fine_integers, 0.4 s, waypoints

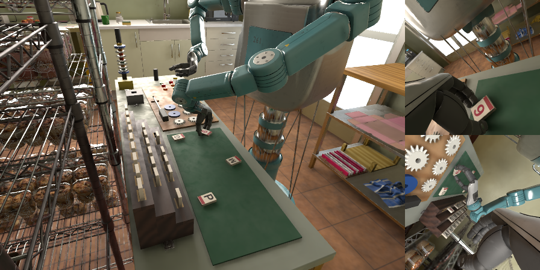R 356 -273 207, 100 2 -8, -3 100 -8, 35, tips 15 21 125, 21 71 125, 4 72 126. L 347 -65 19, -3 2 -100, 91 41 -2, 38, tips 16 -20 124, 21 -73 125, 4 -74 125. Base. Camera 814 591 501, -49 -69 -53, -83 56 3
35572,-27254,20654,-872,16489,-459,3509,1470,2145,12473,2118,7100,12515,360,7208,12586,34655,-6539,1864,-16847,-26131,22,3824,1556,-2017,12404,2128,-7327,12518,393,-7357,12526,0,0,0

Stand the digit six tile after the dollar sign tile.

35608,-27261,20627,-872,16494,-458,3545,1458,2158,12473,2115,7106,12512,363,7214,12582,34641,-6440,1564,-16831,-26118,51,3125,1458,-2436,12398,2128,-6927,12518,393,-6857,12526,-1,5,1
